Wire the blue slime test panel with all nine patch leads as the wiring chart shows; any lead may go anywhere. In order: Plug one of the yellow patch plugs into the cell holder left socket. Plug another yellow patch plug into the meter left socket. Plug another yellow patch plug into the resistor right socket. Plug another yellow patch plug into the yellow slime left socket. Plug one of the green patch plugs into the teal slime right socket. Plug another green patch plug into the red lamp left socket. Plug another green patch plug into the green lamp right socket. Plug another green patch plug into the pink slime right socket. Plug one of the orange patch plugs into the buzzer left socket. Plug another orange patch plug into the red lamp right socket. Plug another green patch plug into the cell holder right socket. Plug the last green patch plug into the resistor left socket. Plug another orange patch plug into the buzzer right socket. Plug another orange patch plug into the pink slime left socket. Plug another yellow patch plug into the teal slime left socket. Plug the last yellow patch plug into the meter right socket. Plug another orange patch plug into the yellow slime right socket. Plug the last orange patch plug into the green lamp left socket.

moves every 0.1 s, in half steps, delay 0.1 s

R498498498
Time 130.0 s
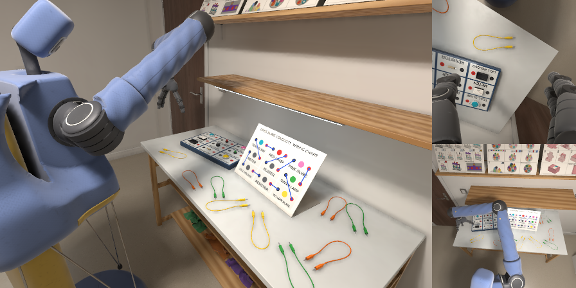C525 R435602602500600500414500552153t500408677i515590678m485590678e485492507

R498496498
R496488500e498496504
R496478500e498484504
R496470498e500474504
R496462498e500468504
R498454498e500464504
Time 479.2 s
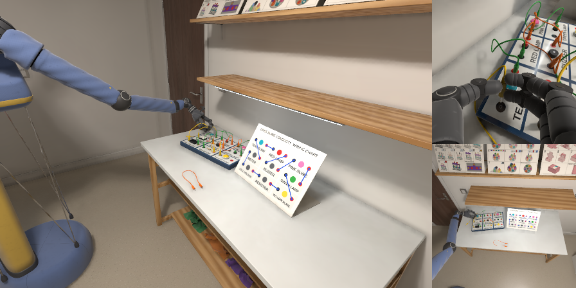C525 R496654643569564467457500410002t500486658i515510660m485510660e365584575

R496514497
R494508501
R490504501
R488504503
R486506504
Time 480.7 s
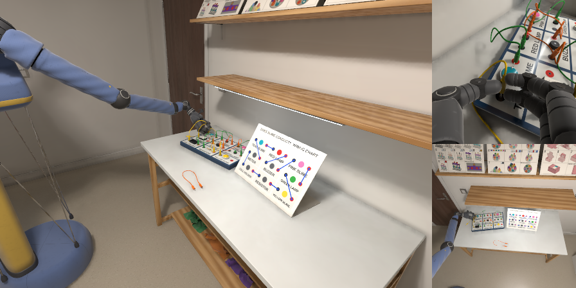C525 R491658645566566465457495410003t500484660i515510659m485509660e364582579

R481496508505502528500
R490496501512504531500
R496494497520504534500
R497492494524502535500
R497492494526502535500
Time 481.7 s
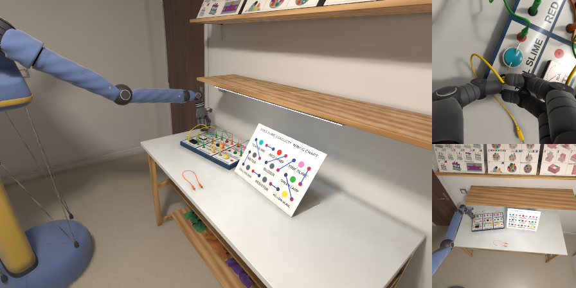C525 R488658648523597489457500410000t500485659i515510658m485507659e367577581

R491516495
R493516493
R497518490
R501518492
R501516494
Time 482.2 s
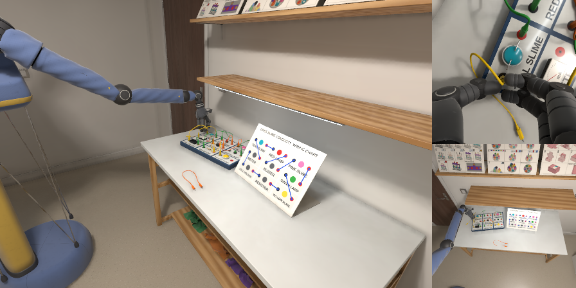C525 R488659647524597489457500410001t500484659i515509657m485506658e367577581

R500508498
R496508498
hold
R496510498
hold
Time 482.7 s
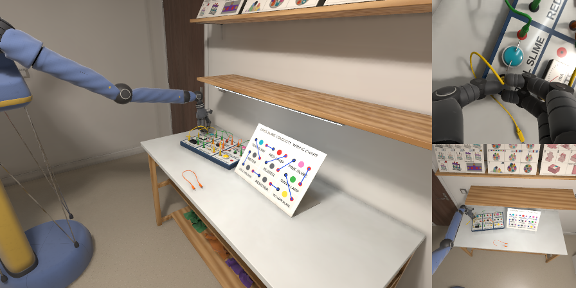C525 R488660647523597489457500410000t500485659i515509656m485506658e368576581

R494510497
hold
hold
R496506497i500497502
R496502497t500503498i500500502m500504500
R496498498t500497499i500507503m500510501
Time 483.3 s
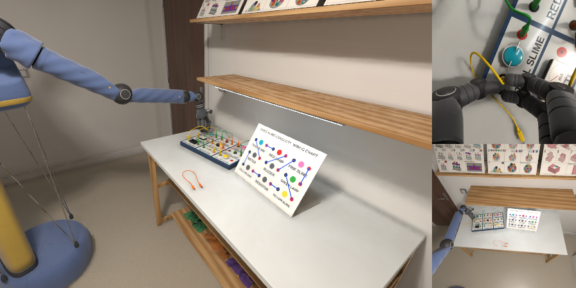C525 R488660647523597489457500410000t500485659i515509657m485506658e367577581

R496496498t500493501i500511504m500514502
R496494497t500492502i500512504m500512502
R494492497t500495500i500513504
R490488497i500513504
R486482500i500506502
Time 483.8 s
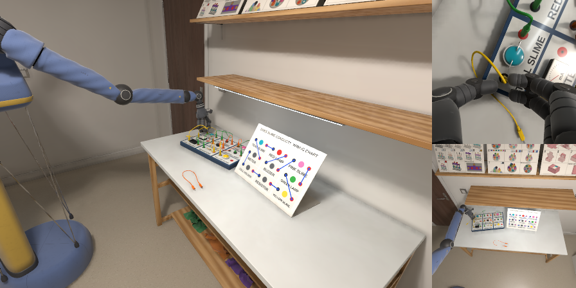C525 R487659648523597489457500409020t500478659i515520660m485520660e367578580

R480468504i500499500e499506494
R473458509500500498500e495514491
R461456511499496492500e483532480
R447466510496492486500
R432480506496484484500
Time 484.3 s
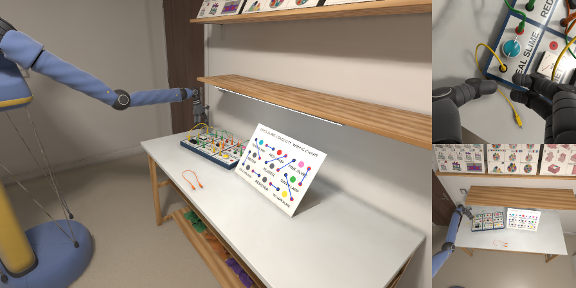C525 R480651650527596489459501409021t500478658i515521660m485521660e362589572

R420492504498474486500
R407496501502466496500
R403494501503460508500
R410490509503456524500
R422492517500454536500
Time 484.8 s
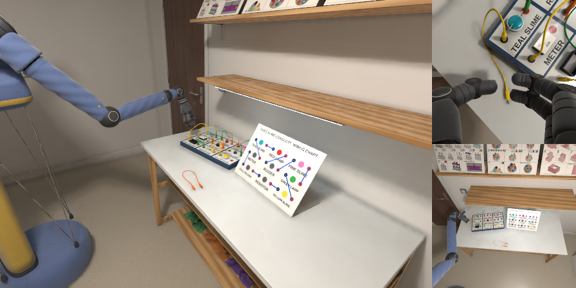C525 R458649651532595499487503401021t500478658i515521660m485521660e348608559

R445500525495456541500
R465510526492462537500
R481510522491472527500
R488506514494482517500
R493500505497492508500
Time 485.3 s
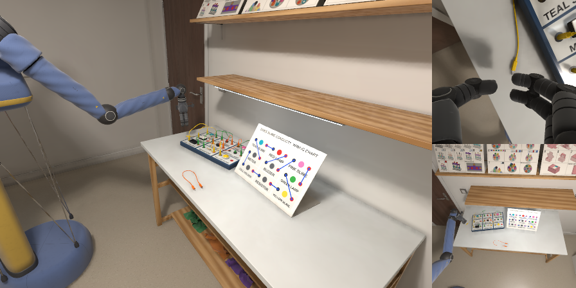C525 R447651657502600500520500402021t500478658i515521660m485521660e346602573

hold
hold
hold
hold
hold
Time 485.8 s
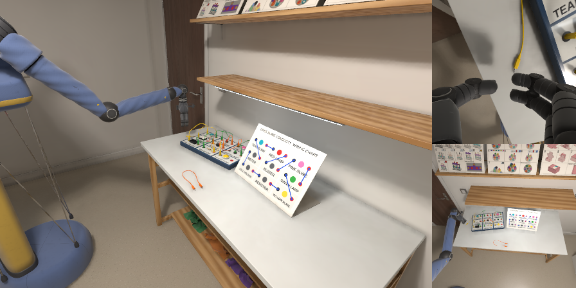C525 R446652658500600500522500402021t500478658i515521660m485521660e346602574

hold
R500498500
hold
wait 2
R505510491500506500500
R514526484500512500500
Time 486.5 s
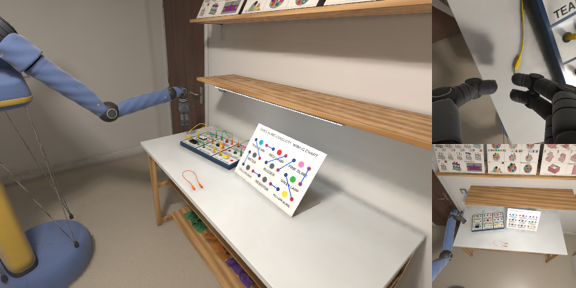C525 R446652658500600500521500402021t500478658i515521660m485521660e347601574

R525544477500520500500
R533556472500524500500
R529560474502522498500
R520552481502516498500
R507540489500510498500
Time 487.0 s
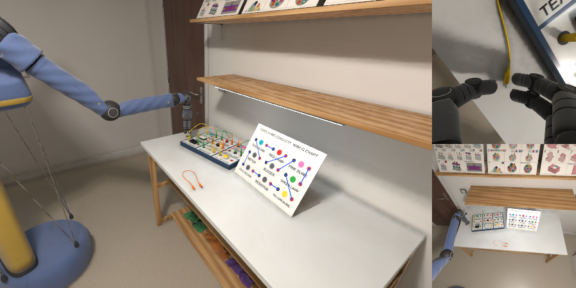C525 R454667652499600500504500400021t500478658i515521660m485521660e349599575

R500526496
R496516498
R498508498
R498502498
hold
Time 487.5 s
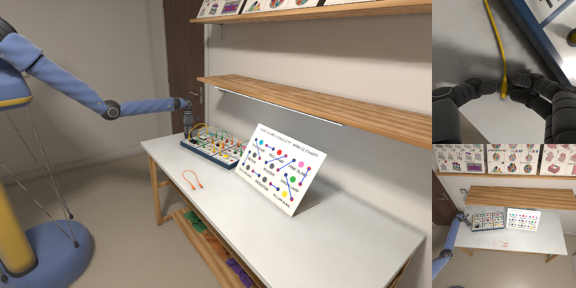C525 R455673651500600500501500400021t500478658i515521660m485521660e349599575

hold
Rt500505500i500495500m500495500
hold
hold
Rt500503500i500496500m500496500
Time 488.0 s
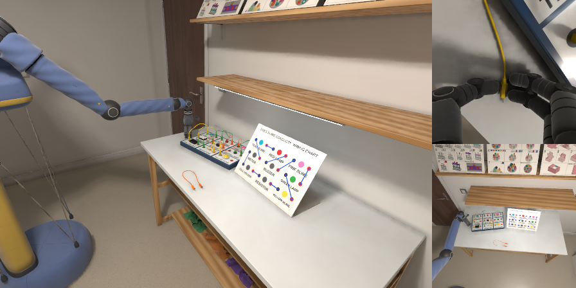C525 R455673651500600500501500400013t500482658i515517660m485517660e349599575

Ri500496501m500496501
R496498498t500503501i500496501m500496501
Rt500503501i500496501m500496501
Rt500504500i500495500m500495500
Rt500498500i500495500m500500499
